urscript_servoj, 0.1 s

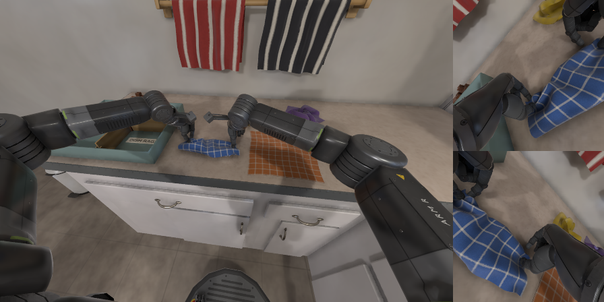R joints 87 8 -82 75 54 -75 56, 578 57 16, -3 -1 -100, 98 22 -3, 13, tips 14 27 125, 15 67 125, 6 43 74, -10 40 66, -21 39 60. L joints 100 50 -102 92 74 -55 38, 575 245 14, -3 1 -100, -98 20 3, 0, tips 15 -37 123, 16 -56 124, 7 -44 67, -10 -41 59, -22 -40 54. Torso joints 302. Base. Head 8 42. Camera 91 13 431, 71 10 -69, 14 -99 0
servoj([1.5103, 0.1385, -1.4324, 1.3078, 0.9495, -1.3053, 0.9802]) # right
rq_move(220) # right
set_thumb([0.014, 0.027, 0.125]) # right
set_index([0.015, 0.067, 0.125]) # right
set_middle([0.006, 0.043, 0.074]) # right
set_ring([-0.010, 0.040, 0.066]) # right
set_little([-0.021, 0.039, 0.060]) # right
servoj([1.7432, 0.8755, -1.7785, 1.6132, 1.2951, -0.9531, 0.6556]) # left
rq_move(255) # left
set_thumb([0.015, -0.037, 0.123]) # left
set_index([0.016, -0.056, 0.124]) # left
set_middle([0.007, -0.044, 0.067]) # left
set_ring([-0.010, -0.041, 0.059]) # left
set_little([-0.022, -0.040, 0.054]) # left
set_torso([0.302])
set_base([0.000, 0.000, 0.0000])
set_head([0.1391, 0.7316])

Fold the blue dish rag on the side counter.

servoj([1.5074, 0.1371, -1.4355, 1.3058, 0.9472, -1.3041, 0.9808]) # right
rq_move(255) # right
set_thumb([0.016, 0.047, 0.119]) # right
set_index([0.017, 0.050, 0.120]) # right
set_middle([0.006, 0.043, 0.071]) # right
set_ring([-0.010, 0.040, 0.063]) # right
set_little([-0.020, 0.039, 0.057]) # right
servoj([1.7380, 0.8751, -1.7813, 1.6104, 1.2936, -0.9495, 0.6548]) # left
rq_move(231) # left
set_thumb([0.015, -0.029, 0.124]) # left
set_index([0.015, -0.065, 0.125]) # left
set_middle([0.007, -0.043, 0.071]) # left
set_ring([-0.010, -0.040, 0.065]) # left
set_little([-0.022, -0.039, 0.057]) # left
